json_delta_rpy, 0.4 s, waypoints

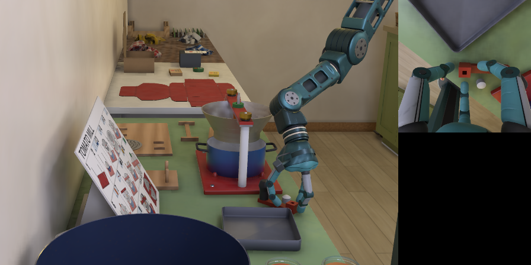R 417 340 784, 0 0 -100, 31 -95 0, 50, tips 0 -32 153, 33 19 152, -27 15 152. Base. Camera 749 1605 1356, -7 -95 -30, -100 7 2

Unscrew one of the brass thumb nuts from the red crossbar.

{"arm": {"position": {"x": -0.1, "y": -0.1, "z": 6.1}, "rotation": {"roll": 0.0, "pitch": 0.1, "yaw": 0.0}, "grip": 0.33, "thumb": {"thumb_x": 0.0, "thumb_y": -0.3, "thumb_z": 0.0}, "index": {"index_x": -3.6, "index_y": -2.1, "index_z": 0.7}, "middle": {"middle_x": -0.2, "middle_y": 0.6, "middle_z": 0.0}}}
